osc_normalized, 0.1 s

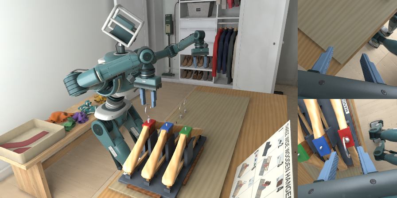R 385 -356 268, 0 0 -100, -99 11 0, 42. L 402 386 233, 13 -22 -97, -87 -50 0, 58. Base. Camera 820 -1149 678, -44 81 -40, 89 46 -6

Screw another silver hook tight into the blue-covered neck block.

[0.002, 0.098, -0.026, -0.007, -0.010, 0.231, 0.53, 0.000, 0.000, 0.000, 0.000, 0.000, 0.000, -0.06, 0.000, 0.000, 0.000]
